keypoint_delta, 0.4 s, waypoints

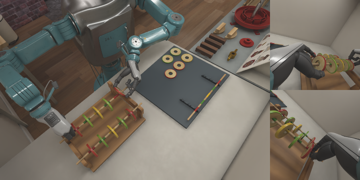R -282 593 214, 0 100 0, 71 0 -70, 0, tips 15 37 125, 16 55 126, 6 44 67. L -97 589 398, -64 42 -65, -71 0 70, 41, tips 15 -8 124, 15 -84 126, 6 -45 66. Base. Camera 742, -6 83 56, 100 7 0

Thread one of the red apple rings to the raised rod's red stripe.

R491528491499500500499500500t501506498i501494498m500500500 L480521480514513494493513515t500495500i501504500m500500500 B500500500
